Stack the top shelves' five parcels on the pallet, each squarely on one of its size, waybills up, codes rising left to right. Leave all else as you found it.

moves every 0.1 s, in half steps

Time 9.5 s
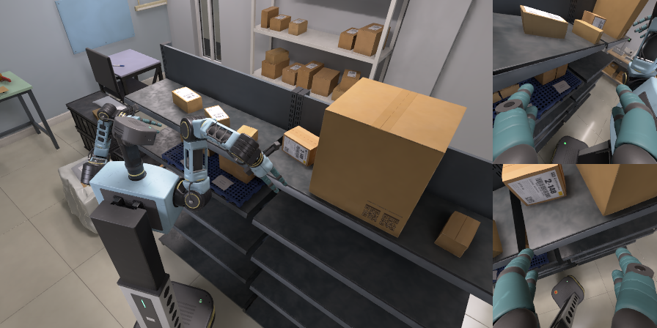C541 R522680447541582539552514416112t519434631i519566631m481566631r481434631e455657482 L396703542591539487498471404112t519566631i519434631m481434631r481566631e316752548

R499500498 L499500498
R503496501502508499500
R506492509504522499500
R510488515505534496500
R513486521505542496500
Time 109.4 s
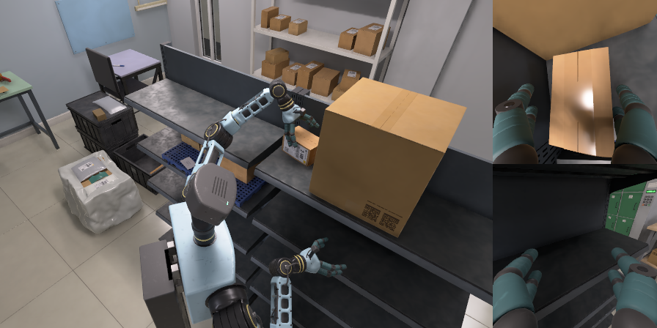C541 R582749408591521535535504406104t518440631i519560632m481560632r481440631e523765318 L561682509552583479427531440112t518566631i519434631m481434631r481566631e473682505

L503568486t500494500i500506500m500506500r500494500
L502542488t500488500i500512500m500512500r500488500
L503520490t500488500i500512500m500512500r500501500
Lt500489500i500508500m500500501r500504500
L500506496498500501500t500501501i500504502m500507503r500495502
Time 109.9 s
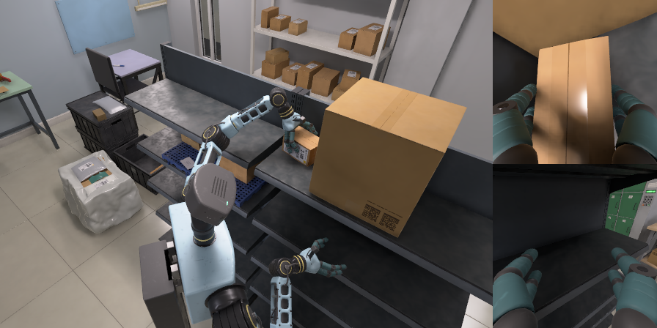C541 R581749408591521535535504406104t518440631i519560632m481560632r481440631e523765318 L562690508552583479427531440098t518554631i519440630m481435629r481566630e470687507

Lt500496502i500513504m500517505r500478504
Lt500490502i500524504m500531505r500468503
Lt500485501i500529503m500533504r500471502
Lm500531504
hold
Lm500528505
Lt500487502
hold
L501492493t500482502i500534502m500536504r500464502
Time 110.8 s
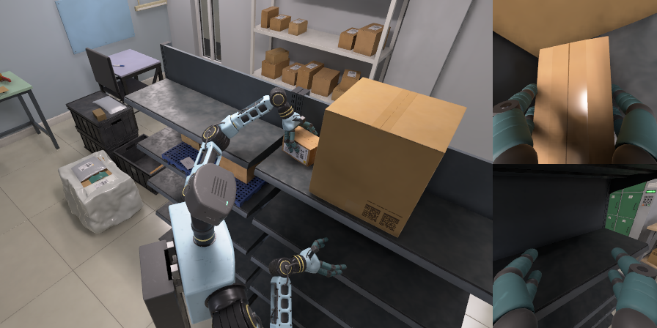C541 R581749408591521535535504406104t518440631i519560632m481560632r481440631e523765318 L562690508552582479427531439096t519554632i519441631m481438630r481559631e470687507

L503466490500498500500t500480501i500536501m500538503r500462501
L510442477504494500500
L519422456512484502500e535448473
L532418446516478507500
L544420454513474510500
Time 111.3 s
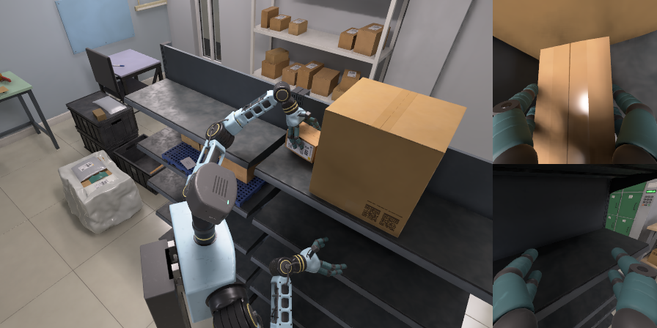C541 R582749409591521535535504406104t518440631i519560632m481560632r481440631e523765318 L565681504552584486430532436096t518554632i519443631m481440630r481560631e475680503

L543438472507478512500
L530462488
hold
hold
hold
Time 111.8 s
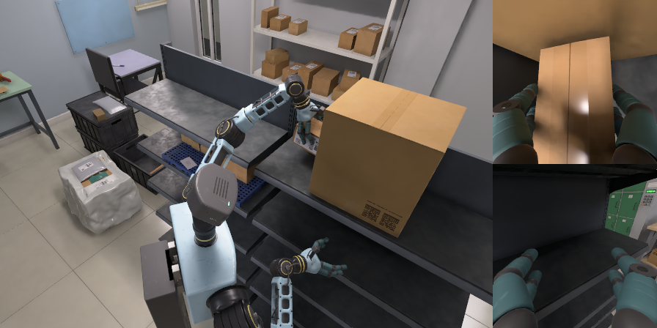C541 R582749408591522535535504406104t518440631i519560632m481560632r481440631e523765318 L571673501548587493435530430095t518554632i519443631m481440630r481560631e485672495

Lt500479501i500534501m500535503r500461501
hold
hold
L501498493
L501500493
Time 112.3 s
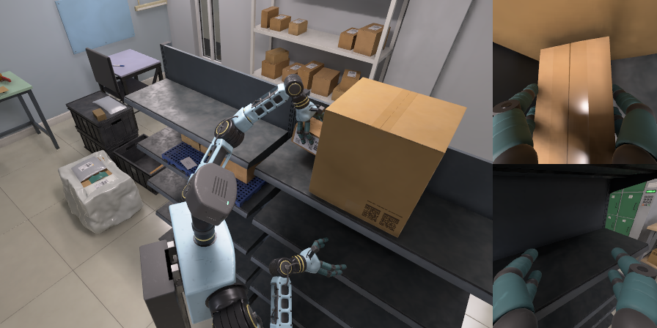C541 R582749408591521535535504406104t518440631i519560632m481560632r481440631e523765318 L571673501548587493435531430095t518554632i519443631m481440630r481560631e484672495

hold
hold
hold
L496496495
hold
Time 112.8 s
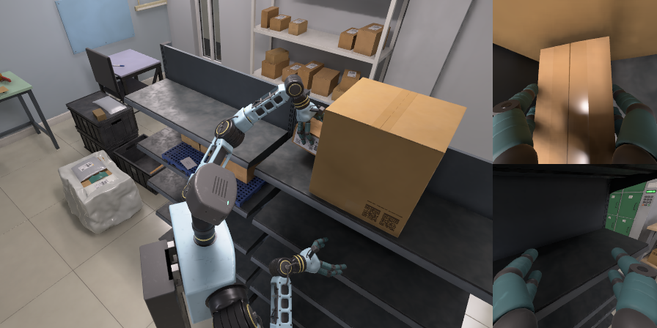C541 R582749408591521535535504406104t518440631i519560632m481560632r481440631e523765318 L571673501548587493435531430095t518554632i519443631m481440630r481560631e485672495

B499499501
B495493509
B486482525
B477469543
B470458556
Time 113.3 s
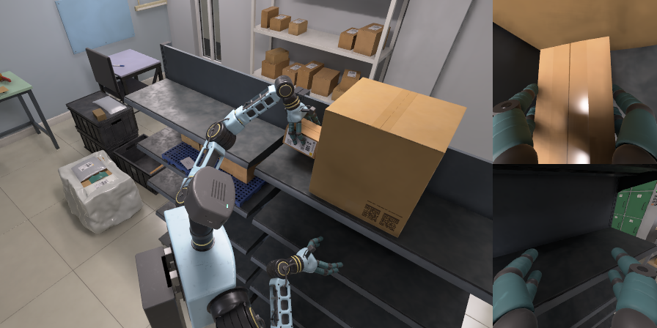C541 R576750410588522542542504410104t518440631i519560632m481560632r481440631e524765314 L559674501548587497441530425095t518554632i519443631m481440630r481560631e474672489

Lm500534503r500460501 B467452562
B466452562
B469458556
B476467544
B486480527
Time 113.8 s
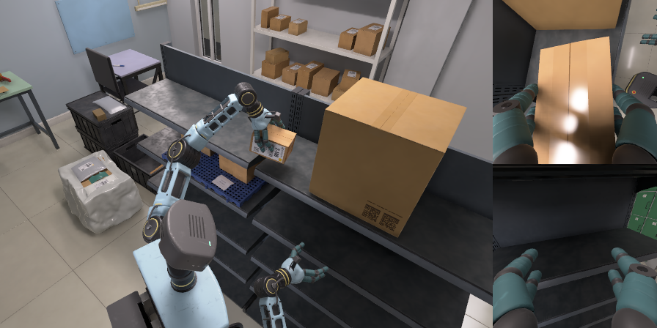C541 R561749403578521558559504419104t518440631i519560632m481560632r481440631e529765303 L526672489549587507457531416095t518554632i519442631m481440630r481560631e446672464

hold
hold
hold
hold
hold
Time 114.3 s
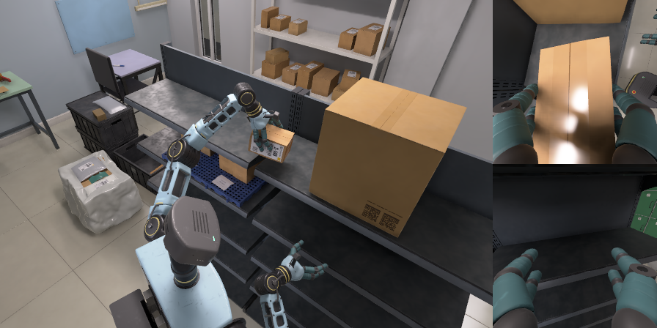C541 R562750407578522559559504420104t518440631i519560632m481560632r481440631e530765303 L526674493548587507457530415095t518554632i519442631m481440630r481560631e444672462

hold
hold
hold
L501502502i500533501m500533503r500459501
hold
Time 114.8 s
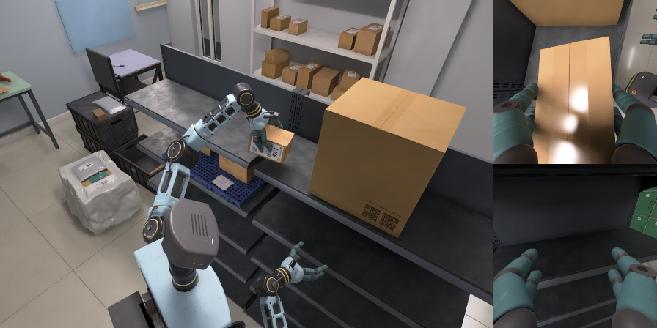C541 R561749405578522559559504420104t518440631i519560632m481560632r481440631e530765302 L526673491548587507457531415095t518554632i519442631m481440630r481560631e444672462

hold
hold
hold
L526510490499492498500
L556526490499486496500
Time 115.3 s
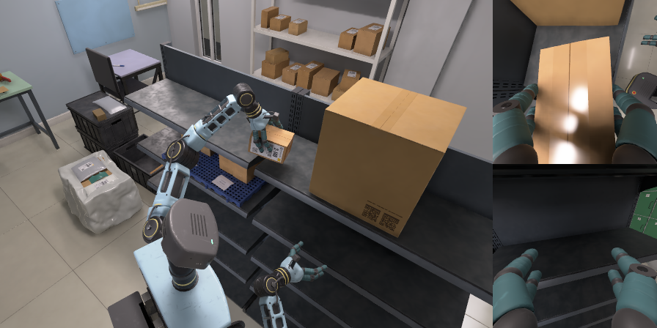C541 R561749405578521559560504420104t518440631i519560632m481560632r481440631e530765302 L527674491549587508459531414095t518554632i519442631m481440630r481560631e444672462

L586542489500478494500
L599548488500474489500
L602550487499470486500
L595550485496470484500
L570552487497478486500
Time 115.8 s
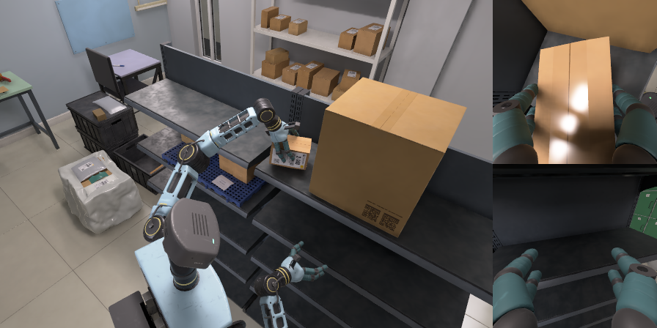C541 R561749405578522559559504420104t518440631i519560632m481560632r481440631e530765302 L547684489553584516478531408095t518554632i519442631m481440630r481560631e453675461

L543554489497486493500
L519542494
L505524496t500484502i500525503m500524504r500468503
Lt500495501i500508502m500508502r500489502
Lt500501500i500499500m500499500r500501500
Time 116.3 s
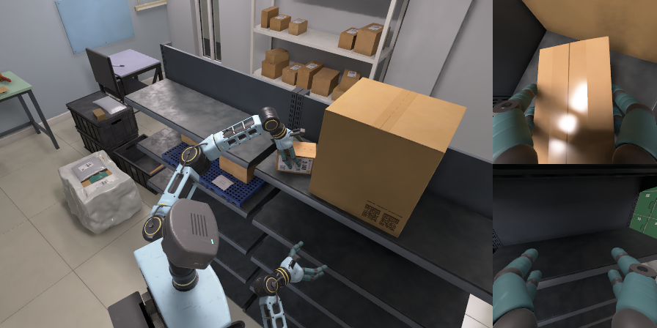C541 R561749405578521559559504420104t518440631i519560632m481560632r481440631e530765302 L551690489554582517483531406097t519554632i519441631m481438630r481559631e455678462

Lt500504500i500498500m500498500r500504500
Lt500506500i500497500m500497501r500506500
Lt500511500i500495501m500498502r500506500
Lt500508499i500495500r500504500
Li500497500m500503503r500502500
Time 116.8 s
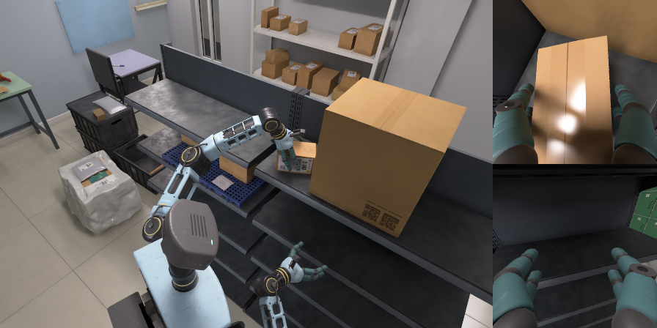C541 R561749405578521559560504420104t518440631i519560632m481560632r481440631e530765302 L551690488554583517483531407112t519565632i519434631m481429629r481567631e455679462

Lm500506503
L501504502499500498500m500507504
Lt500501500i500501500m500509504r500499501
Lm500509504r500498501
L500506500m500510504
Lm500511504r500497501
Lm500512504r500496501
L498490501495502493500m500512505e494492500
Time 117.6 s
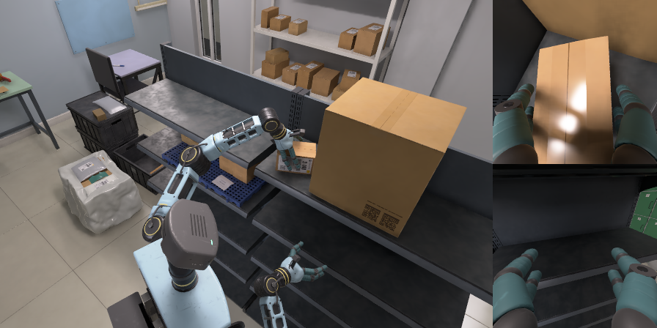C541 R561749405578521559560504420104t518440631i519560632m481560632r481440631e530765303 L551690488554582518483532407112t519566631i519435631m481430630r481568631e455679462

L496460501490504485500m500512505e491490499
L483438507481506473500m500512504r500497501
L462434509476506467500
L432452512474506463500m500499499r500499500
L406480518475506460500m500493498r500501500
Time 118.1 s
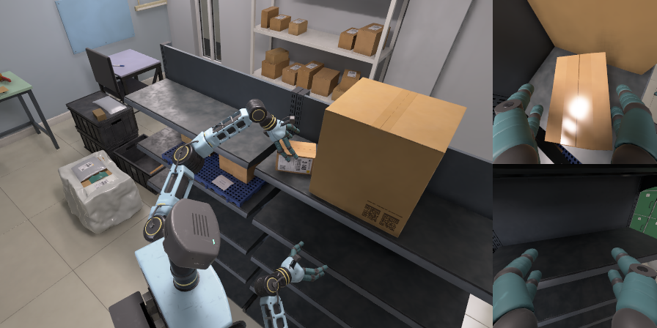C541 R561749405578522559560504420104t518440631i519560632m481560632r481440631e530765302 L547681490567574507485523404112t519566631i519435631m481442634r481564632e447679465

L394506521475508460500m500492497
L400522520475508460500
L430534513474508463500
L471544503478508466500
L508554493478508468500
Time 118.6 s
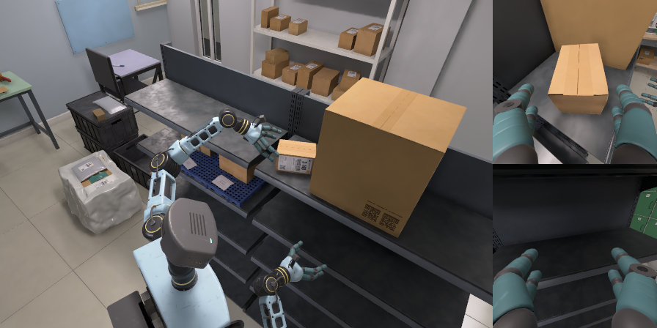C541 R561749406578521559560504420104t518440631i519560632m481560632r481440631e530765302 L531685494586550491484509402112t519566631i519434631m481434631r481566631e424693470

L532560487478508468500
L534558488480506471500
L529552493483506474500
L519538494488504481500t500488500i500512500m500512500r500488500
L512522493493502488500
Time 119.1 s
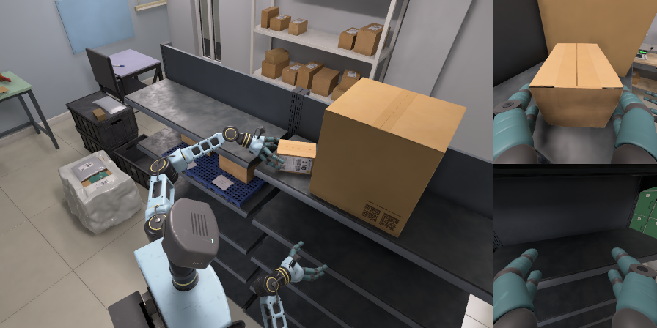C541 R561749405578522559559504420104t518440631i519560632m481560632r481440631e530765302 L537695492593533482481501402112t519564632i519436631m481436631r481564632e420701471

Lt500489500i500512500m500512500
Lt500507499i500510499m500510499r500491499
Lt500498501i500505501m500503501r500497501
Lt500490502i500512503m500512503r500488503
Lt500480502i500522503m500522503r500477503
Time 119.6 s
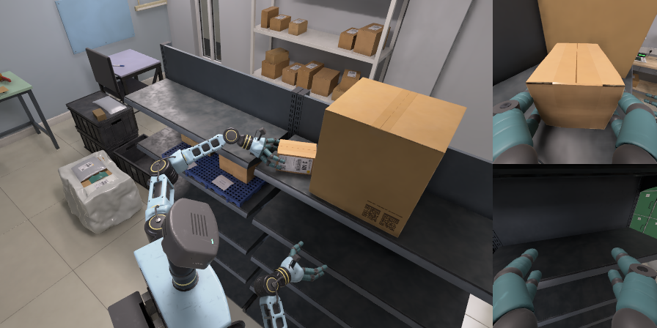C541 R561749405578521559559504420104t518440631i519560632m481560632r481440631e530765302 L538696492593531482481500402093t519556632i519447632m481447632r481555632e420702471

Li500525501m500525501r500474502
Li500526501m500526501
Li500524501
Li500523501m500525501
Lr500476501
Le508516503
Re501502504 Le514532503
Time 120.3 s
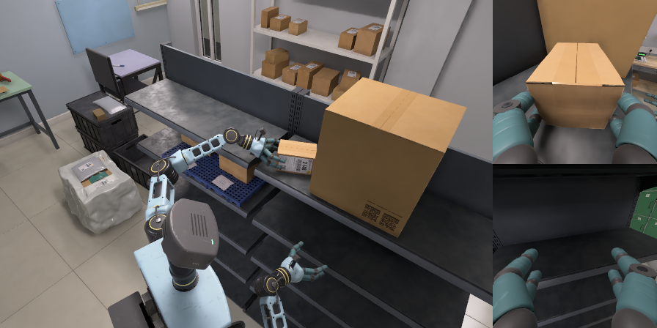C541 R561749405578521559559504420104t518440631i519560632m481560632r481440631e530765303 L538696492593531482481500402091t519554632i519447632m481447632r481554632e420702471

Le520542501
Le522544502
Le522546500
Le528548500
Le533554497
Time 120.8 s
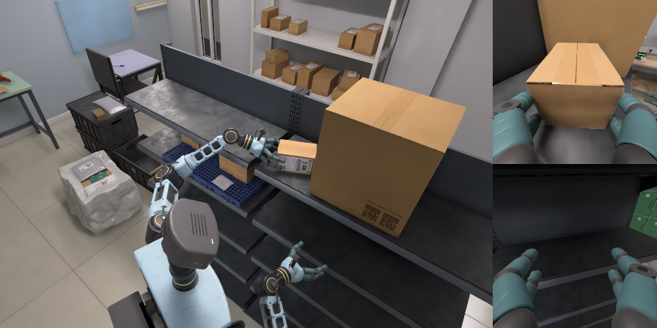C541 R561749405578521559559504420104t518440631i519560632m481560632r481440631e530765302 L538696492593531482481500402091t519554632i519447632m481447632r481554632e424711471

Le533550496
hold
hold
hold
hold
L497496499
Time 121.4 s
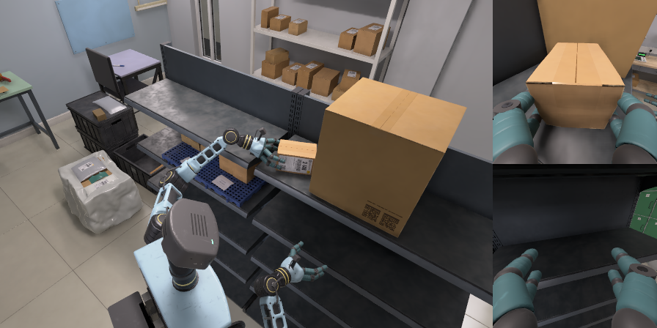C541 R561749405578521559559504420104t518440631i519560632m481560632r481440631e530765302 L538696492593531482481500402091t519554632i519447632m481447632r481554632e428717470

L490472497t500481501i500532499m500532499r500468500
L483446494497500497500t500479501i500534499m500534499r500467500
L467430481488502492500i500535499r500466500
L454432465480504487500i500533499
L441446450468506480500
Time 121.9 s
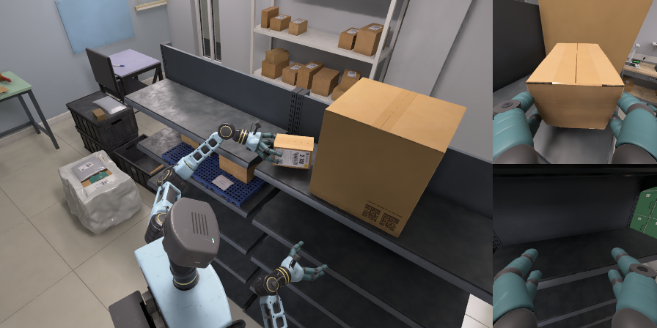C541 R561749406578522559560504420104t518440631i519560632m481560632r481440631e530765302 L533687489594526479480493402090t518554632i519448632m481448632r481554632e426715471

L434460442463508478500
L433472441459510478500
L433476441457512478500
L438478441455514479500e428516475
L439478438454514482500e444536473
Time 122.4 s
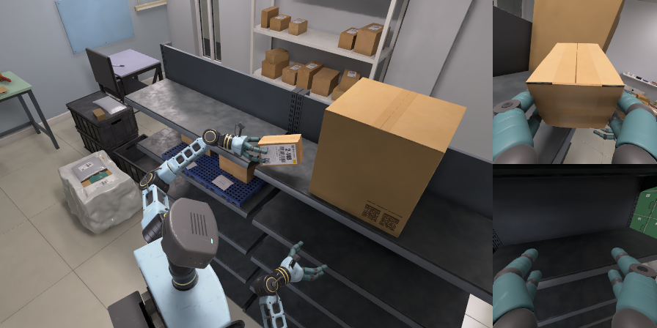C541 R561749405578521559560504420104t518440631i519560632m481560632r481440631e530765302 L519681478595504468471469410090t518554632i519448632m481448632r481554632e409716467

L439478438454516482500e463558472
L437480439455518484500
L432486443455518484500
L425494446454516488500
L410510454453510495500
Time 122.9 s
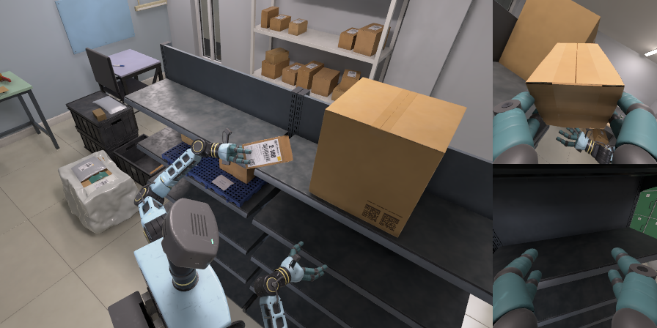C541 R561749405578522559560504420104t518440631i519560632m481560632r481440631e530765302 L506677467590484460458446427090t518554632i519448632m481448632r481553632e403730460

L399528458452504504500
L389550471455496512500
L387568481457488517500
L389582491463482521500t500479501m500532499e437562375
L392590498465478525500
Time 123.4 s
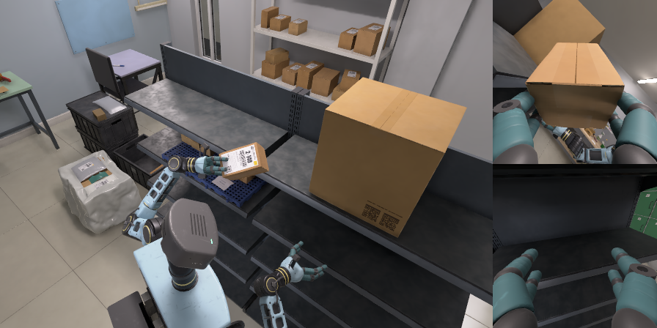C541 R561749405578521559560504420104t518440631i519560632m481560632r481440631e530765302 L484689463594482472469422445090t518554632i519448632m481447632r481553632e393748440

L395592501467478526500
L397592502467476526500
L399590502467474524500
L399588502465474520500
L399588502464472519500
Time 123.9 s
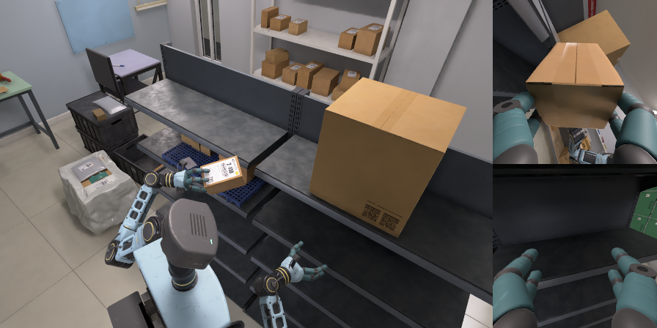C541 R561749405578521559560504420104t518440631i519560632m481560632r481440631e530765303 L463708465600494493492408462090t518554632i519448632m481447632r481553632e383753413

L402586503464472517500
L406586507464470517500
L413582513465468514500
L425576528467466509500
L440570543470462506500e511500452
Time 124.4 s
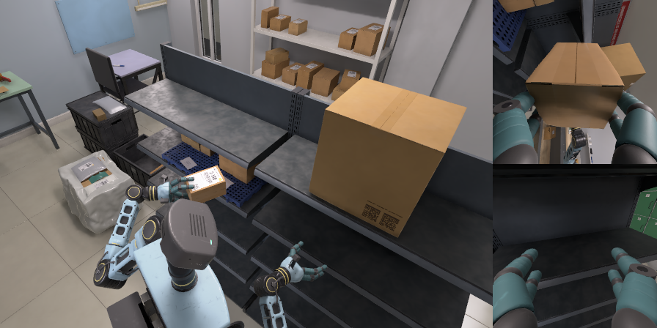C541 R561749405578521559560504420104t518440631i519560632m481560632r481440631e530765303 L445726469599505516507401487090t518554632i519447632m481447632r481553632e382751391

L461558565475460502500e520516481
L480548585480456499500
L503534604487454494500
L522524618495452493500
L535514626499452492500
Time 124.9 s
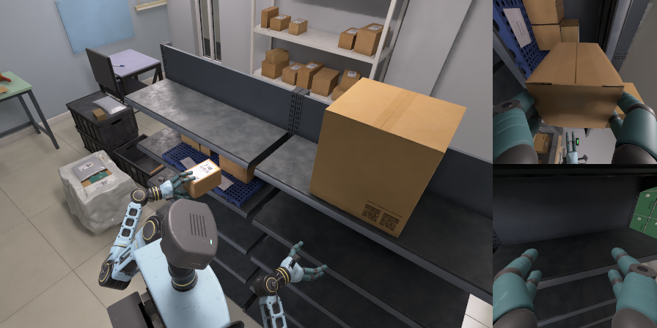C541 R561749405578521559560504420104t518440631i519560632m481560632r481440631e530765303 L443735490590507544507400501090t518554632i519447632m481447632r481553632e385754392

L541508628501454493500
L543506629503454492500
L542506627503454492500
L540504615505456491500
L535502598506464493500
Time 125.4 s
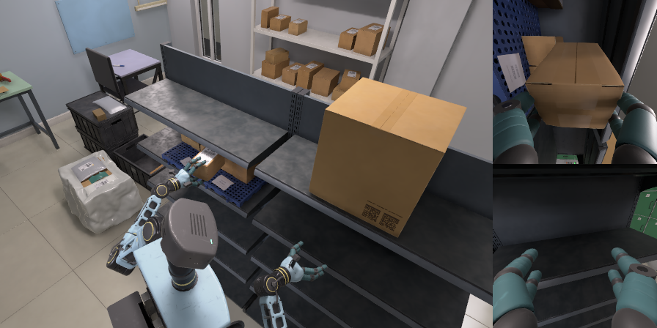C541 R561749406578522559560504420104t518440631i519560632m481560632r481440631e530765303 L451737518572502569501400502090t518554632i519447632m481447632r481553632e386756408

L525498561505476496500
hold
L504494505
hold
L500494496502498499500
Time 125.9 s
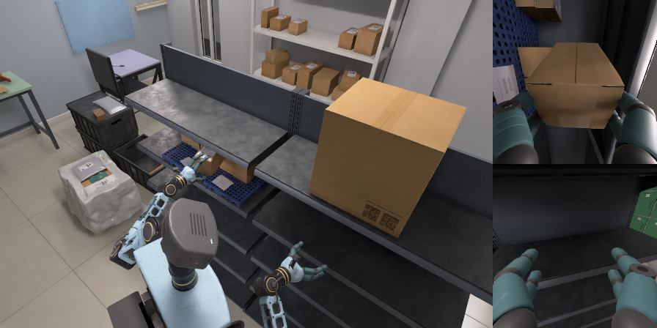C541 R561749405578521559560504420104t518440631i519560632m481560632r481440631e530765302 L454737524567501575500400501090t518554632i519447632m481447632r481553632e387756415

hold
hold
hold
hold
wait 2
L497494497
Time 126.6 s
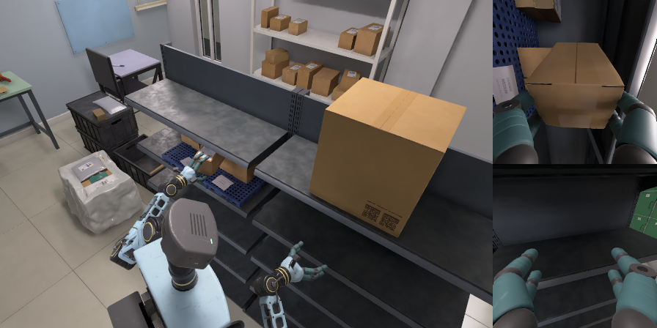C541 R561749405578521559559504420104t518440631i519560632m481560632r481440631e530765302 L454737524566501575500400501090t518554632i519447632m481447632r481553632e387756415

L497494497502500499500
hold
hold
hold
L502498521502514499500
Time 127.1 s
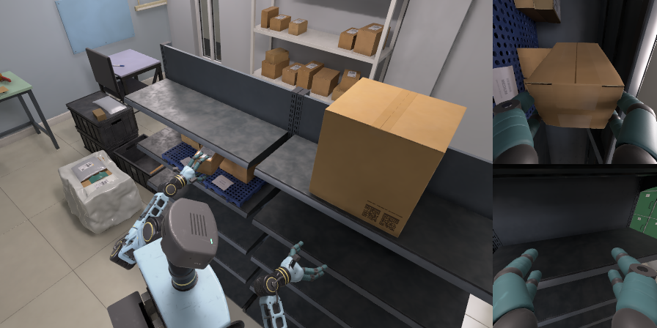C541 R561749405578521559560504420104t518440631i519560632m481560632r481440631e530765302 L453737524566500575500400501090t518554632i519447632m481447632r481553632e387756415

L504500548503528501500
L506498575503540501500t500479501i500533499m500532499r500468499
L511496586502544499500
L526498591502540499500
L542500593502532499500
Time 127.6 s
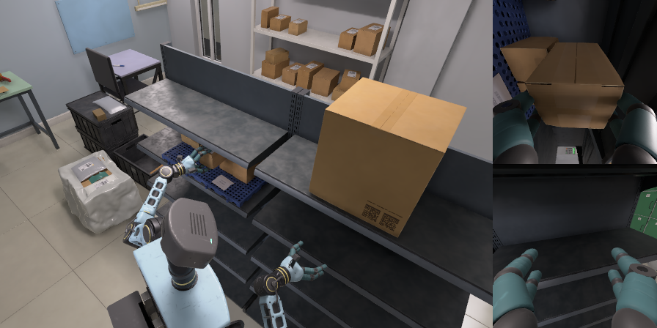C541 R561749406578522559560504420104t518440631i519560632m481560632r481440631e530765303 L457738540584500554500400500090t518553632i519447632m481447632r481553632e394754434

L557504589
L565508582
L561516562
L551522542t500484502i500525501m500524501r500476501
L532518522t500495501i500508501m500508501r500492501
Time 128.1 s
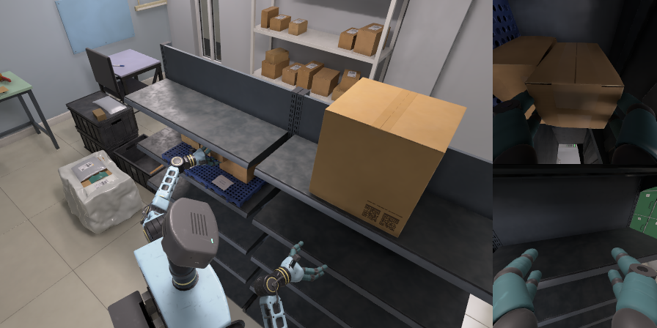C541 R561749405578522559559504420104t518440631i519560632m481560632r481440631e530765302 L468741554587500549500400500090t518553632i519447632m481447632r481553632e407747451

Lt500501500i500499500m500499500r500501500
Lt500503500i500497500m500497500r500503500
L500498496500500500500t500505500i500496500m500496500r500505500
Lt500512499i500490500m500490500r500512499
Li500490500m500490500r500510500
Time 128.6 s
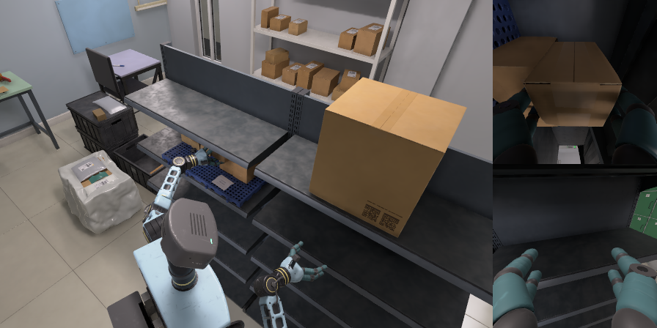C541 R561749405578521559560504420104t518440631i519560632m481560632r481440631e530765302 L470742556587500549500400500109t518562631i519438631m481439632r481561632e409747453

Lt500506500i500491500m500493500
Lt500501500i500498500r500502500
hold
L497498493r500500499
L485498478i500501500
L472498462
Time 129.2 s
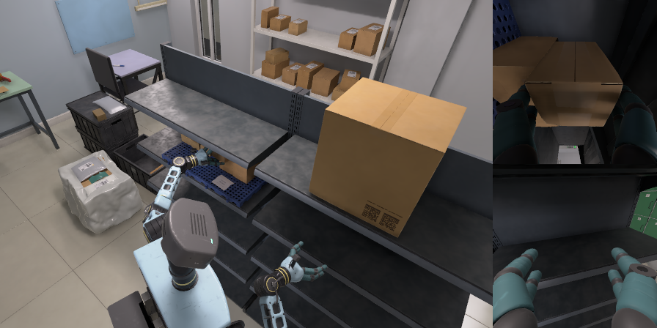C541 R561749405578521559559504420104t518440631i519560632m481560632r481440631e530765302 L470742556587500550500400500112t518566631i519434631m481434631r481565632e409747452

L460496449
L457496446500498500500t500494500i500506500m500506500r500494500
L471494460500488500500t500488500i500512500m500512500r500488500
L489496478500474500500r500488500
L503496492502462499500t500489500i500511500m500510499r500489500
